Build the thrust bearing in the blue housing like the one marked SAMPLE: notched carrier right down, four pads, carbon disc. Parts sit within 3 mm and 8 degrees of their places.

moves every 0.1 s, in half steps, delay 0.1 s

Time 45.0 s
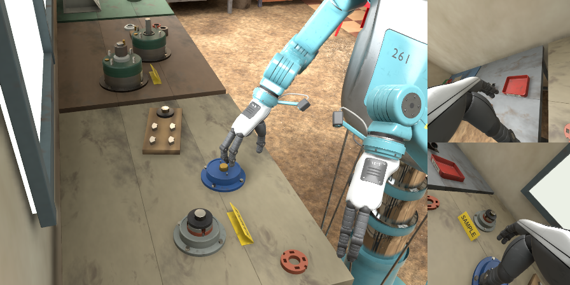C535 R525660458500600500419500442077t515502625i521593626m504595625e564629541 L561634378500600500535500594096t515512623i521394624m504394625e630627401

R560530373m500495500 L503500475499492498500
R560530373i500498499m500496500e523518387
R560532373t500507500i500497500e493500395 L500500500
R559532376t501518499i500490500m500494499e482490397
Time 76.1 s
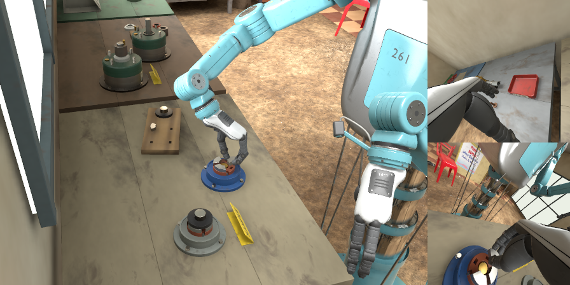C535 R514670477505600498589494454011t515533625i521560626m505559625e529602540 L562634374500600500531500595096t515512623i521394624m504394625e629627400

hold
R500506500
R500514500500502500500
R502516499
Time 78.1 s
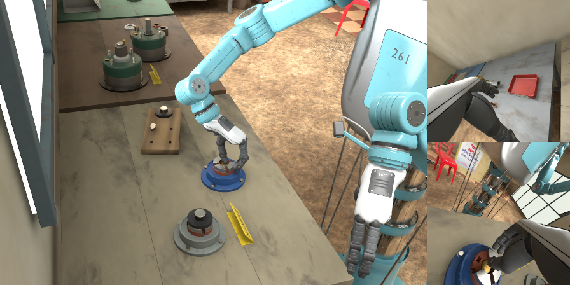C535 R515672477505600498588495453019t515529625i521564626m504563625e529602539 L562634374500600500531500595096t515512623i521394624m504394625e629627400

R500478500500522500500
R501490502500540500500t500500499
R501498502500560500500
R501500502499576498500
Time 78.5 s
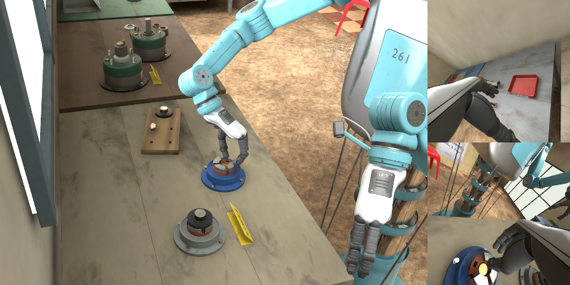C535 R515669478503600497573495431021t515529624i521565626m504564625e531600548 L562634374500600500531500595096t515512623i521394624m504394625e629627400

R498500501499584498500i500500499
R495500507500586500500e522466567
R479500519498586501500
R459498538498586501500
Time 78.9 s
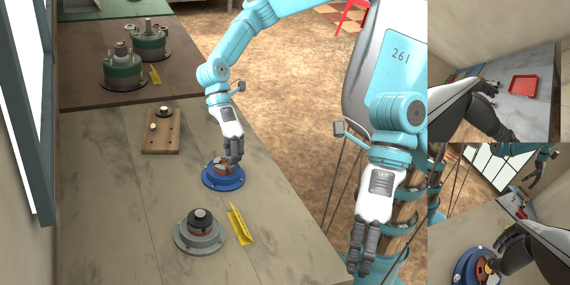C535 R513669479501600496520496402021t515529624i521564625m504564625e536594562 L562634374500600500531500595096t515512623i521394624m504394625e630627400

R431500561497586500500
R408500581499586498500
R396500591500586500500
R393500593500586500500
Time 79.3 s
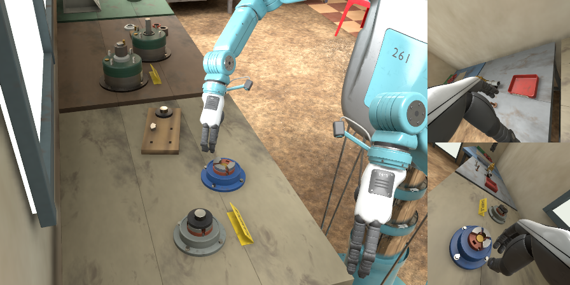C535 R496669495498600496460495408021t515529624i521565625m504564625e539585570 L562634374500600500531500595096t515512623i521394624m504394625e630627400

R393500593500586500500
R391500597500586500500
R389500599501588502500
R391502595501588502500
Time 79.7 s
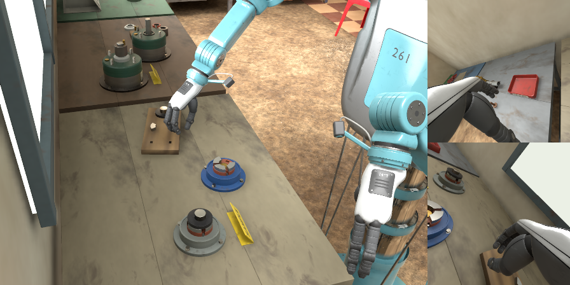C535 R474669515496600497415495448021t515529624i521565625m504564625e542586572 L562634374500600500531500595096t515512623i521394624m504394625e630627400

R402506586501580502500
R418512573501566502500
R445522549503544500500
R470532527502526499500
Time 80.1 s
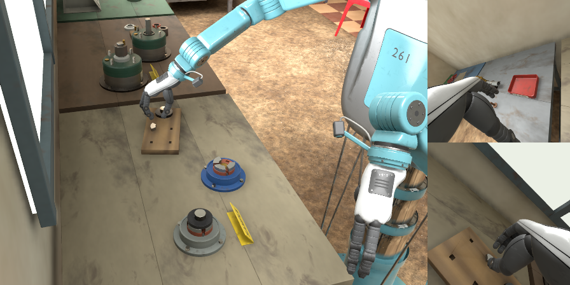C535 R457671530495600499401495491021t515529624i521565625m504564625e542595567 L562634374500600500531500595096t515512623i521394624m504394625e630627400

R489530509
R497522502
R500510500501502502500
hold
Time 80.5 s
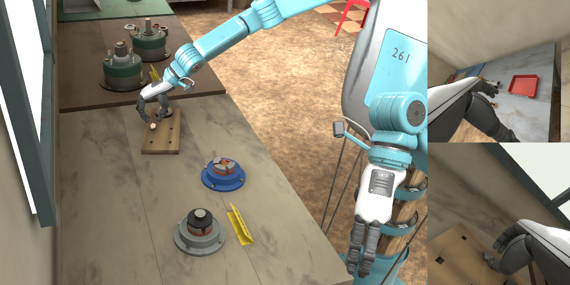C535 R456675531495600500400495496021t515529624i521565625m504564625e542599564 L562634374500600500531500595096t515512623i521394624m504394625e630627400

R502500499500500500500
hold
R500500500
hold
R497506500
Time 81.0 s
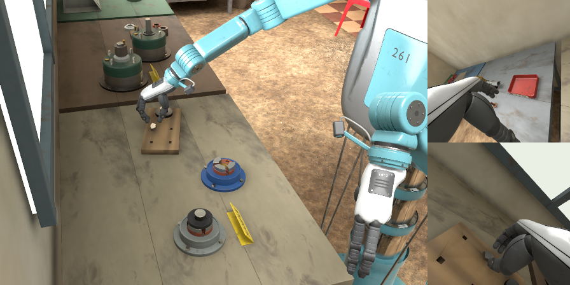C535 R456675531495600500400495496021t515529624i521565625m504564625e542599564 L562634374500600500531500595096t515512623i521394624m504394625e630627400

R496514498
R497520500
R499522498
R500520500
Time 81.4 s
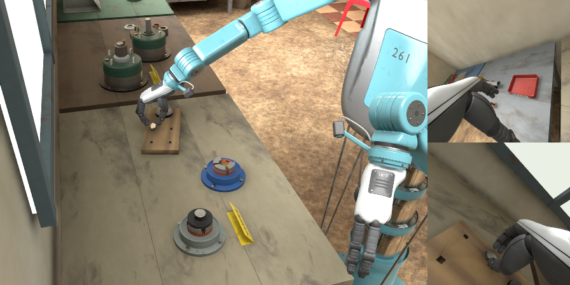C535 R455679531495600500400495496021t515529624i521565625m504564625e541601561 L562634374500600500531500595096t515512623i521394624m504394625e630627400

R500516500
R501510502
R500504500
hold
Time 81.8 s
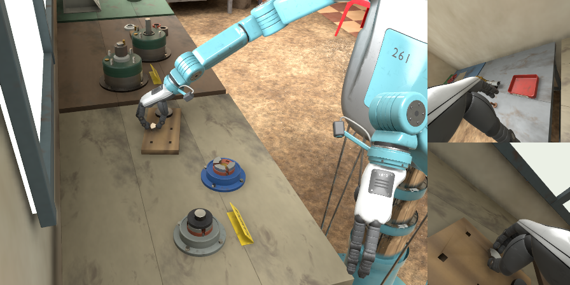C535 R455681531495600500400495496021t515529624i521565625m504564625e542603560 L562634374500600500531500595096t515512623i521394624m504394625e630627400

Rt500502501i500499501m500497500
Rt500504501i500496501m500495500
Ri500495500m500495500
Rt500506500i500493500m500495500
Rt500507500i500493500m500495500
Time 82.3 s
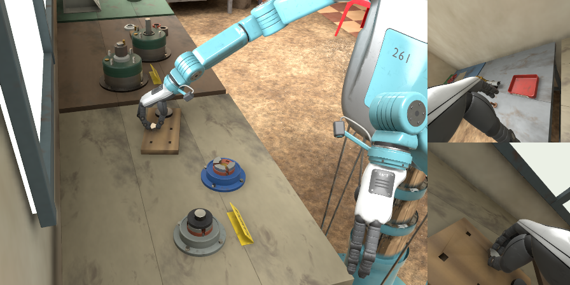C535 R455681531495600500400495496013t515531625i521560626m504559626e541602560 L562634374500600500531500595096t515512623i521394624m504394625e630627400

Rt500504499i500498499m500499499
Rt501507498i500496498m500499499
hold
Rt501507498m500498499
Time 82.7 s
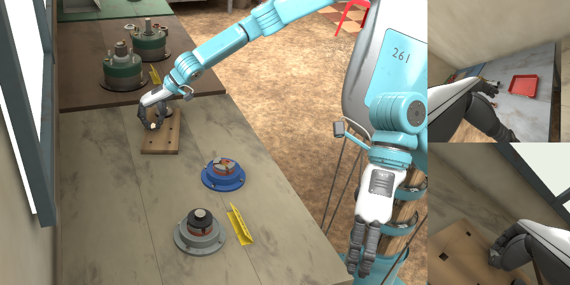C535 R455681531495600500400495496011t515533625i521559626m504559626e541602560 L562634374500600500531500595096t515512623i521394624m504394625e630627400

hold
hold
R500490500
R502476499500496500500
R508452494500488500500
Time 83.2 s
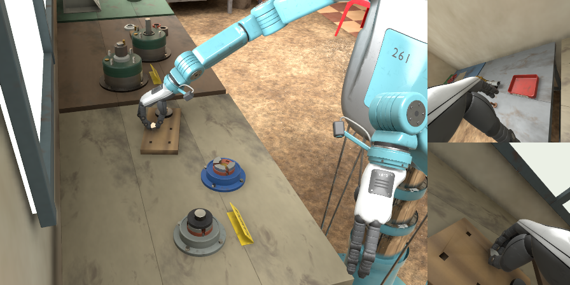C535 R455679531495600500400495495011t515533625i522559626m504559625e542601562 L562634374500600500531500595096t515512623i521394624m504394625e630627400

R520438484500474500500
R538444470500452500500
R553464458500434500500
R555484456499432498500e486434524
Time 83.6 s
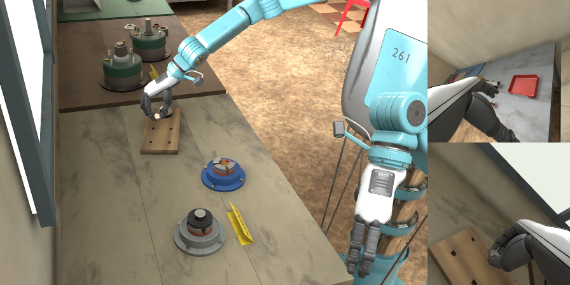C535 R462668525495600499406495465011t515533625i522559626m504559625e541589570 L562634374500600500531500595096t515512623i521394624m504394625e630627400

R551494462499436498500e482450509
R545498467499442498500
R544498465500442500500
R547500463498440501500
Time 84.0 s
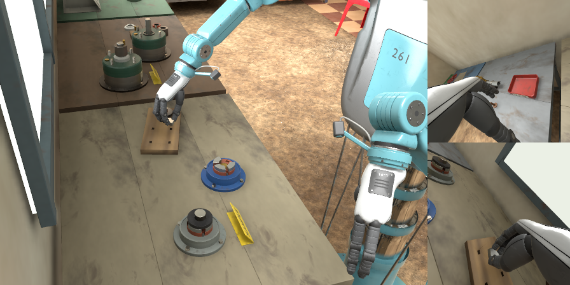C535 R472668518497600497430496429011t515533625i522559626m504559625e539582572 L562634374500600500531500595096t515512623i521394624m504394625e630627400

R547498460497438500500
R555500454499428498500
R563500447500418500500
R570500444500410500500
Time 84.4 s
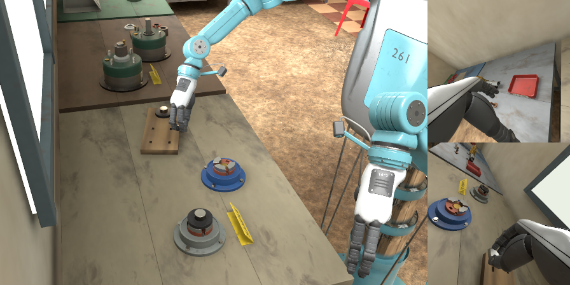C535 R484668508499600495473495404011t515533625i522559626m504559625e540587570 L562634374500600500531500595096t515512623i521394624m504394625e630627400

R570498444500408500500
R569500442500408500500
R571500441500408500500
R570500444500408500500
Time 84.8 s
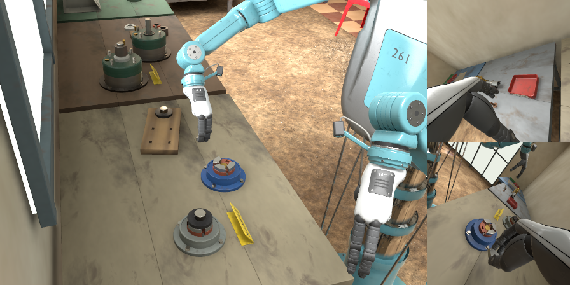C535 R498668496502600495537495407011t515533625i522559626m504559625e536596561 L562634374500600500531500595096t515512623i521394624m504394625e630627400

R567500446500410500500
R558500454502410499500
R545500464502410499500
R527500479502410499500
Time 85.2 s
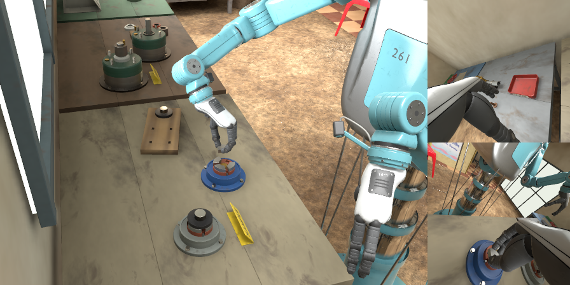C535 R510668486504600497586495449011t515533625i522559626m504559625e531601546 L562634374500600500531500595096t515512623i521394624m504394625e630627400

R513500490500410500500
R503500495500410500500
R500500497502410499500e479490429
R499500498502408499500e476476438
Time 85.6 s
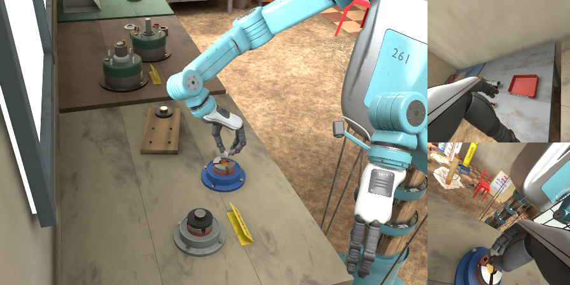C535 R512668485505600500599495511011t515533625i522559626m504559625e526602530 L562634374500600500531500595096t515512623i521394624m504394625e630627400

R500498500500408500500e471462451
R500500500500410500500e475460459
R502500499500412500500e477458465
R502502499500424500500e482464471
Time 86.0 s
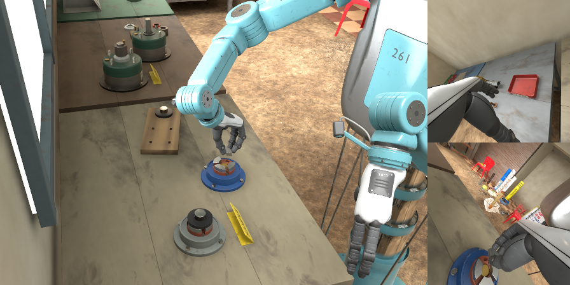C535 R512668484504600503572495569011t515533625i522559626m504559625e521594521 L562634374500600500531500595096t515512623i521394624m504394625e630627400

R501502502500440500500
R501506502500462500500
R501510502500480500500
R500510500
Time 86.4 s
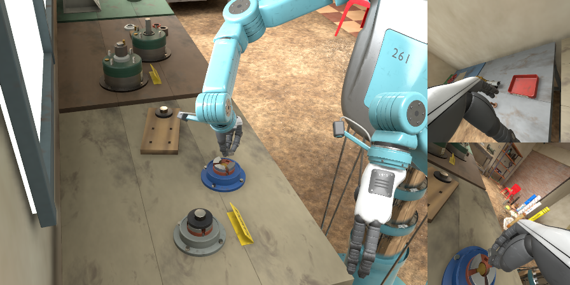C535 R512669485503600504547495588011t515533625i522559626m504559625e520592518 L562634374500600500531500595096t515512623i521394624m504394625e630627400

R500508500
hold
R500502500
hold
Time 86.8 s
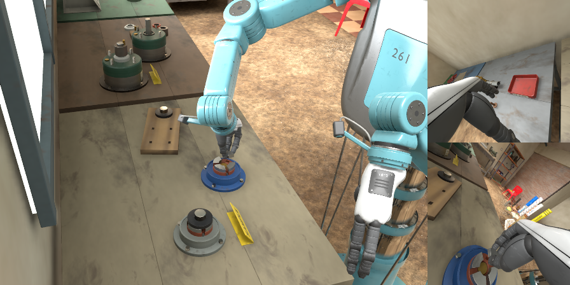C535 R512670485503600504547495588011t515533625i522559626m504559625e520592518 L562634374500600500531500595096t515512623i521394624m504394625e630627400

hold
R500508500500496500500
R501514502500494500500
R501516502
R500512500
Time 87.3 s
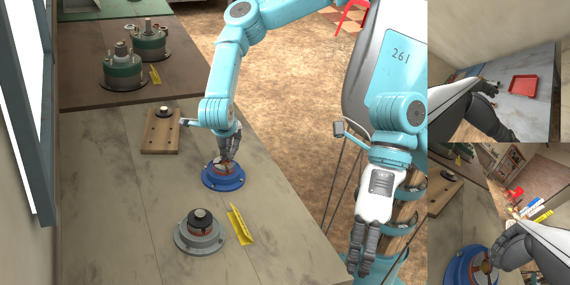C535 R512672485503600504544495590011t515533625i522559626m504559625e520593517 L562634374500600500531500595096t515512623i521394624m504394625e630627400

R502512499
R502510499
R500508500
R500504500
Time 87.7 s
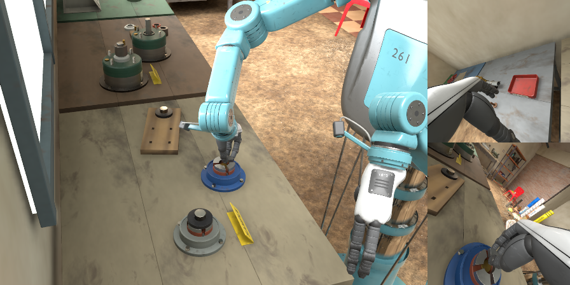C535 R512674485503600505544495590011t515533625i522559626m504559625e521594516 L562634374500600500531500595096t515512623i521394624m504394625e630627400

R500502500
hold
hold
R500502500t500503499i500498499m500499500
Rt501500500i500499500m500499500
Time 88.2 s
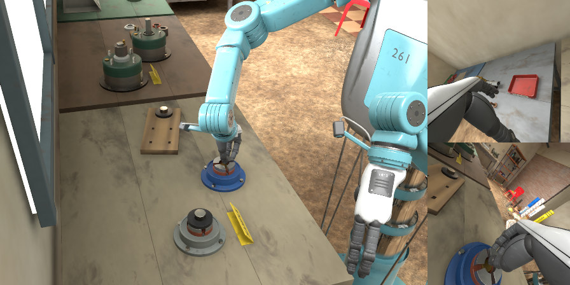C535 R512675485503600504544495590011t515533625i522559626m504559625e521594516 L562634374500600500531500595096t515512623i521394624m504394625e630627400

Rt500499500i500501500m500501500
R498496501t500498500i500502500m500502500
R498490501t500498500i500502500m500503500
R500484500t500501500i500499500m500500499
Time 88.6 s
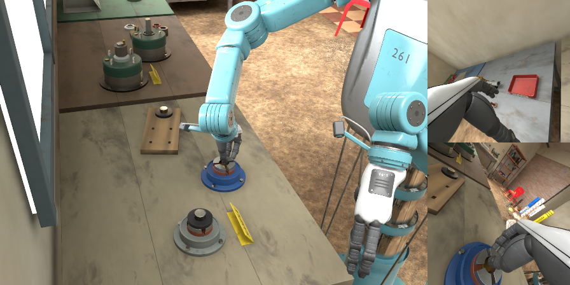C535 R512674485503600504544495590015t515531625i522561626m504561626e521594517 L562634374500600500531500595096t515512623i521394624m504394625e630627400

R502478499500502500500t500496500i500505500m500505500
R500474500500506500500t500492500i500509500m500509500
R500480500500522500500
R500490500500540500500
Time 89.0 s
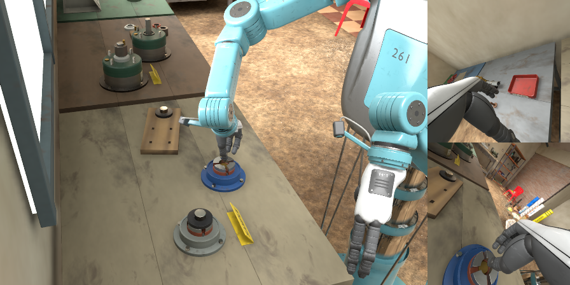C535 R512670485503600504547495588027t515526625i522568626m504567625e520592519 L562634374500600500531500595096t515512623i521394624m504394625e630627400

R500498500500562500500t500499499e500500510
R498500501500578500500i499500499
R498500501500586500500
R500500503500588500500
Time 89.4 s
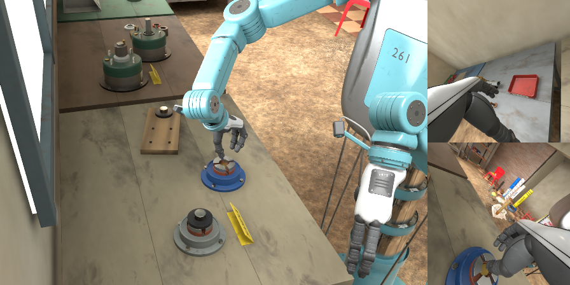C535 R512669485504600503582495557031t515524624i521570625m504570625e520593523 L562634374500600500531500595096t515512623i521394624m504394625e630627400

R501500502500588500500
R500500503499588498500
R498500504499588498500e508494568
R493500508500588500500
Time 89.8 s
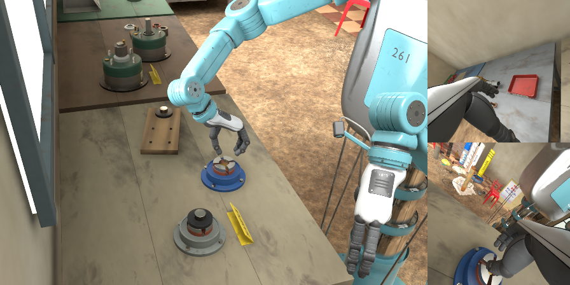C535 R512669485505600500600495497031t515524624i521570625m504570625e522593535 L562634374500600500531500595096t515512623i521394624m504394625e630627400

R483500524500588500500
R470500542500588500500
R454500565500588500500
R443500579498588501500
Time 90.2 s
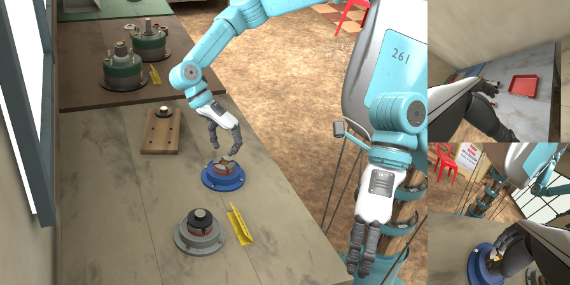C535 R507669491504600497578495438032t515524624i521570625m504570625e527589552 L562634374500600500531500595096t515512623i521394624m504394625e630627400

R436500587498588501500e531462577
R433500589498588501500e526458564
R433500589500588500500
R435500588500588500500
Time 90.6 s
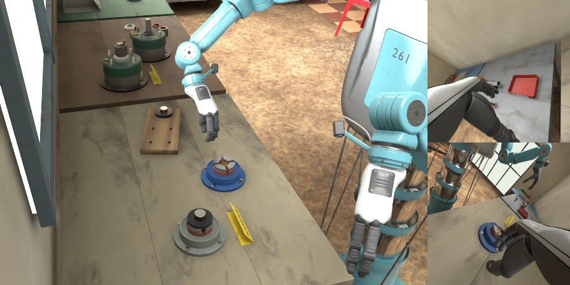C535 R494669509502600495526495404032t515524624i521570625m504570625e534581566 L562634374500600500531500595096t515512623i521394624m504394625e630627400

R435500588500588500500
R435500588500588503500
R433500586501588502500
R433502586500588500500
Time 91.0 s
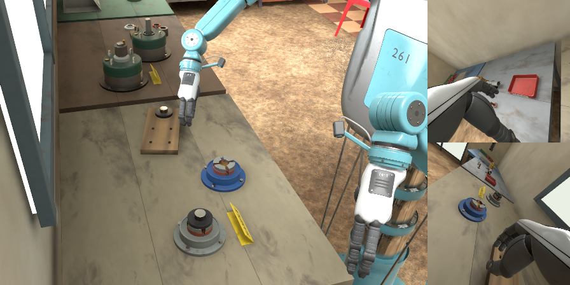C535 R481669528498600495463495407032t515524624i521570625m504570625e538575573 L562634374500600500531500595096t515512623i521394624m504394625e630627400

R433502586500588500500
R438500586501584502500e510494510
R452500564501566502500e507500505
R465504546501548502500e498500497
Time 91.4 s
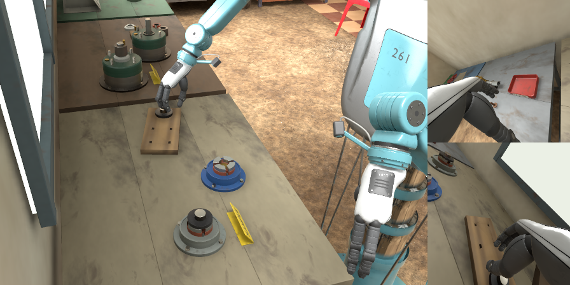C535 R468669546496600497416495445032t515524624i521570625m504570625e540574575 L562634374500600500531500595096t515512623i521394624m504394625e630627400

R471506534501538502500e486498488
R477508529500532500500e484496487
R483514521500522500500e486504486
R491520515500514500500
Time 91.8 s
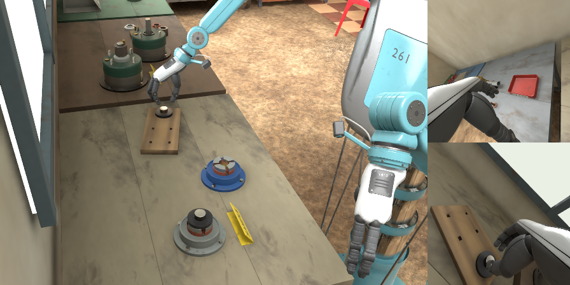C535 R462670553495600498405495468032t515524624i521570625m504570625e537574573 L562634374500600500531500595096t515512623i521394624m504394625e630627400

R496518508
R500512503
hold
hold
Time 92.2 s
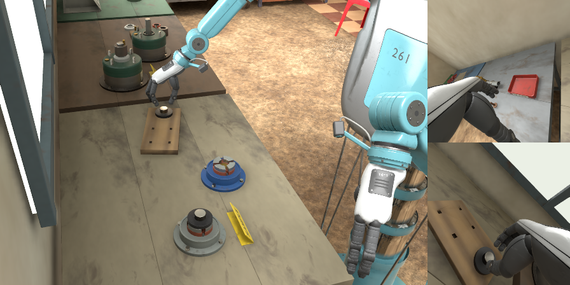C535 R462673554495600499404495472032t515524624i521570625m504570625e536575571 L562634374500600500531500595096t515512623i521394624m504394625e630627400

hold
R499508498
R499518498
R500524500
R501522502
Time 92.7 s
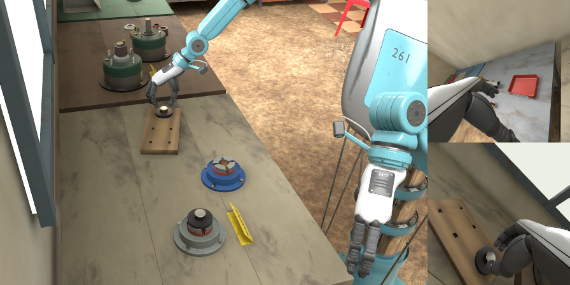C535 R461675554495600499404495472032t515524624i521570625m504570625e536579571 L562634374500600500531500595096t515512623i521394624m504394625e630627400

R501518502
R501512502
R500508500
hold
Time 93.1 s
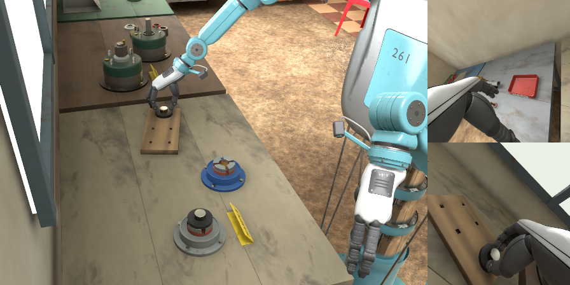C535 R462679554495600499404495472032t515524624i521570625m504570625e537582570 L562634374500600500531500595096t515512623i521394624m504394625e630627400

hold
Rt500502500i500499500m500497500
Rt500504500i500496500m500495500
Rm500495500
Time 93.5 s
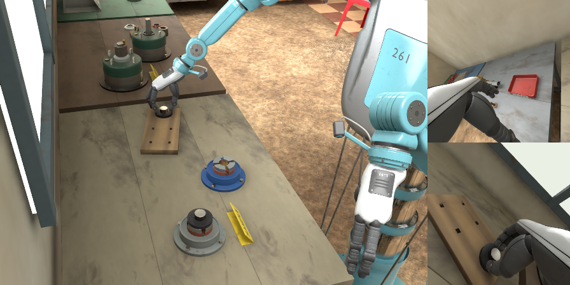C535 R462679554495600499404495472030t515524624i521569625m504569625e537582570 L562634374500600500531500595096t515512623i521394624m504394625e630627400

Rt500504501i500496501m500495500
Rt500503500i500496500m500495500
Rt500504500i500495500m500495500
Rt500505500i500494500m500499500
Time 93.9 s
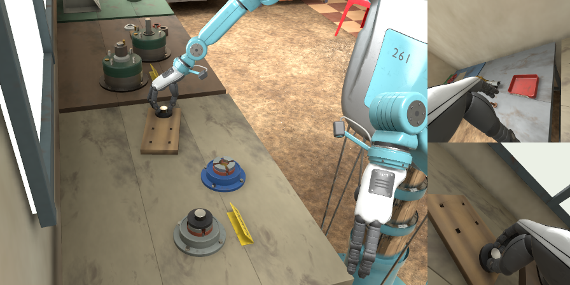C535 R462678554495600499404495472021t515528625i521565626m504563626e537582570 L562634374500600500531500595096t515512623i521394624m504394625e630627400

Rt500503499i500498499m500499499
Rt500508498i500496498m500497498
Rt501511497i500494498m500496498
Ri500494498
Ri500493498m500495498
hold
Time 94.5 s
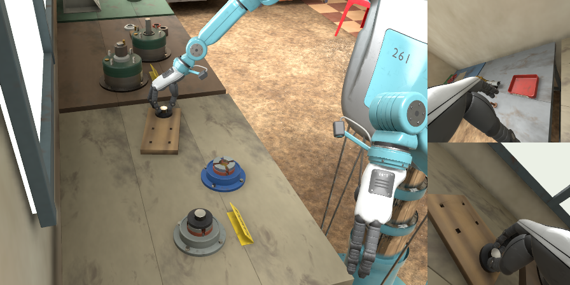C535 R462679554495600499404495472018t515529624i522563625m504562625e537582570 L562634374500600500531500595096t515512623i521394624m504394625e630627400

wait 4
Re509512505
hold
Re515516506
hold
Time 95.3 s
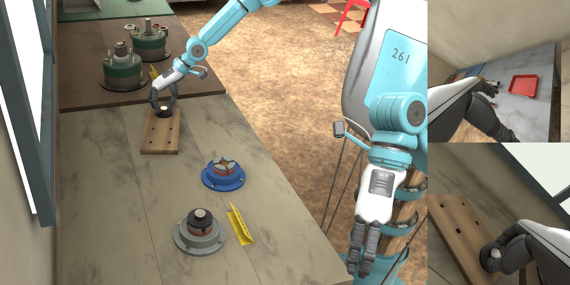C535 R462679554495600499404495472018t515529624i522562625m504562625e539584571 L562634374500600500531500595096t515512623i521394624m504394625e630627400

R500502500e514520504
Re518522506
Re519524505
Re518524503
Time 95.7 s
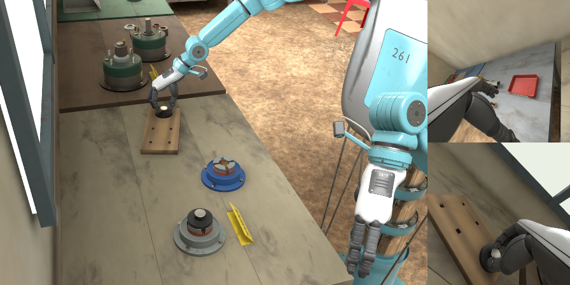C535 R462679554495600499404495472018t515529624i522562625m504562625e542588572 L562634374500600500531500595096t515512623i521394624m504394625e630627400

Re521528501
Re523532500
R500498500e521528501
R500486500e515510506
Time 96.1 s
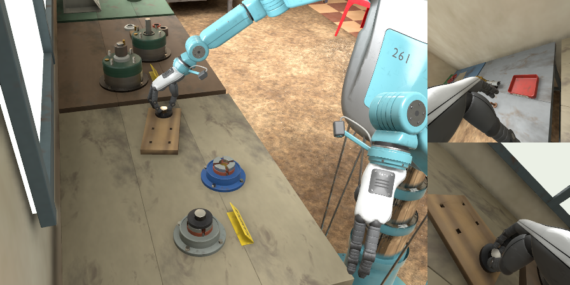C535 R462679554495600499404495472018t516529624i522562625m504562625e547594572 L562634374500600500531500595096t515512623i521394624m504394625e630627400

R502468496t500508498i499496499m501497499
R510442484498498501500
R527430460500494500500
R548438426500490500500t501509498i499495499e515444534
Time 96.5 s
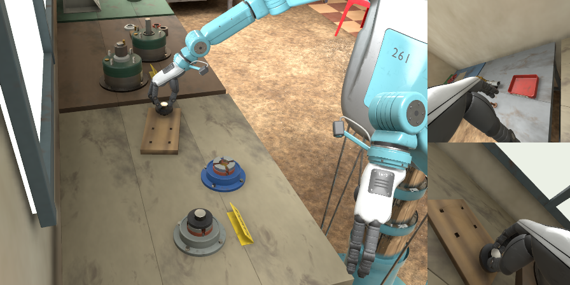C535 R463671552495600498404495471018t515529624i521563625m504563625e548584578 L562634374500600500531500595096t515512623i521394624m504394625e630627400

R567458398499488498500t501510497i499494498
R577478388499488498500t501511497m500496498
R580488382500486500500
R580496380498486501500
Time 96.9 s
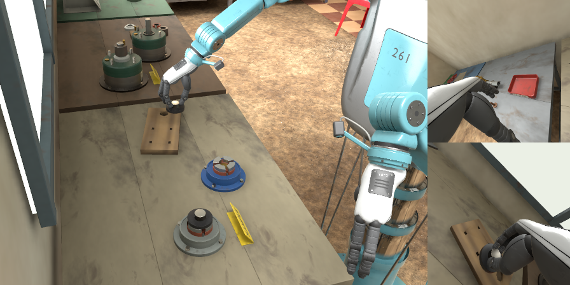C535 R477663531496600499407496463018t516529624i521563625m504562625e555588581 L562634374500600500531500595096t515512623i521394624m504394625e630627400

R581498377498486501500m500496499
R581500377500486500500
R582500378500484500500
R582500378499484498500
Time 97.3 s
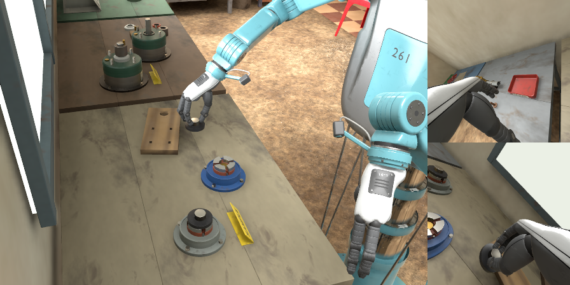C535 R493663505495600498411495455018t516529624i521563625m504562625e559602574 L562634374500600500531500595096t515512623i521394624m504394625e630627400

R577500385499486498500
R565500405499488498500
R549502430500490500500
R527508460
